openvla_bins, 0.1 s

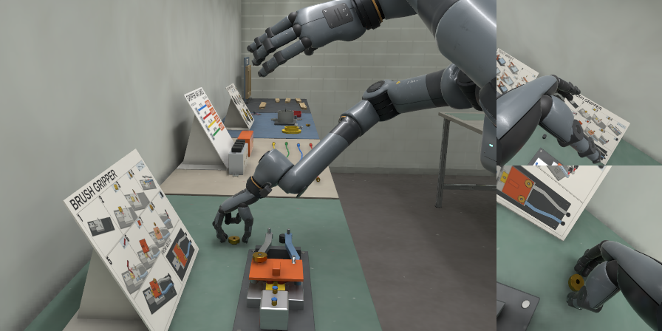R -37 188 1291, 1 97 24, -97 -5 23, 41, tips 17 18 123, 26 76 125, 6 76 124, -13 40 66. L 62 -194 828, -48 37 79, 80 -18 57, 96, tips 17 13 122, 29 -106 123, 6 -107 125, -18 -107 121. Base. Camera 505, 0 -97 -23

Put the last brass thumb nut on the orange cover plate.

128 129 128 128 128 128 110 128 128 128 128 128 128 128 128 128 128 128 128 128 128 128 128 128 128 255 128 128 128 128 128 128 128 128 128 128 128 128 128 128 128
